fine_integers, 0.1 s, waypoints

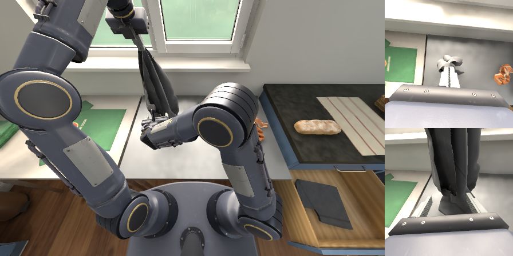R 469 182 601, 85 18 -50, 21 -98 0, 85. L 578 196 888, 42 0 -91, -1 -100 0, 2. Base. Head 0 55. Camera 45 1 1111, 57 0 -82, 0 -100 0
46929,18154,60105,-26186,-2754,-15137,8493,57808,19604,88787,30670,-99,6802,180,0,0,0,-7,9614

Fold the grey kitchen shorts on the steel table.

49458,18700,58961,-26271,-2720,-15046,8793,57831,19642,88827,30682,-19,6891,0,-6,91,1,-33,9609
